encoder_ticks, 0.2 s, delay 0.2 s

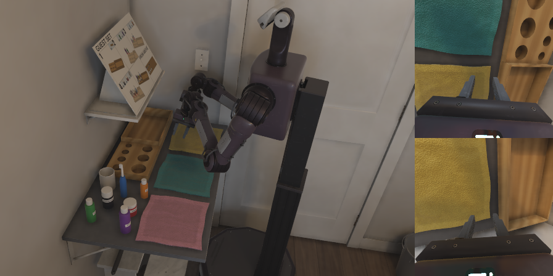R joints 3 -8 11 108 -16 -96 81, 501 -231 104, 26 6 -96, 94 21 27, 41. L joints 19 0 -50 95 7 -100 -34, 456 -48 103, 25 6 -97, 94 22 26, 40. Torso joints 835. Base. Camera -134 1370 1160, 25 -78 -57, -93 -35 7
2088,1960,2172,3278,1869,954,2970,41,2269,2047,1475,3124,2132,906,1660,40,835,0,0,2048

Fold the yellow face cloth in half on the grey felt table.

2089,1960,2173,3276,1869,955,2969,41,2270,2045,1475,3122,2132,906,1660,40,835,0,0,2048
